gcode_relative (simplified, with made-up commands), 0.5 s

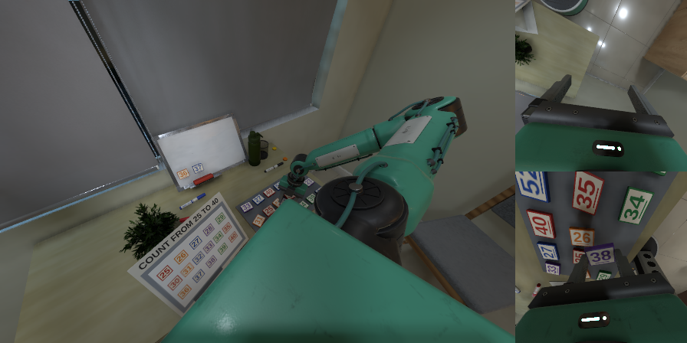R 289 -493 830, 2 23 -97, -98 -20 -7, 51. L 503 497 1304, 0 0 -100, 0 100 0, 110. Base. Head -50 45. Camera 104 -63 1484, 45 -54 -71, -77 -64 0

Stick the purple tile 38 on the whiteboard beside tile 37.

T1 G91 G1 X140.5 Y19.9 Z28.2 A-14.7 B-14.8 C21.8 S41.7
T2 G91 G1 X0.7 Y0.2 Z-0.4
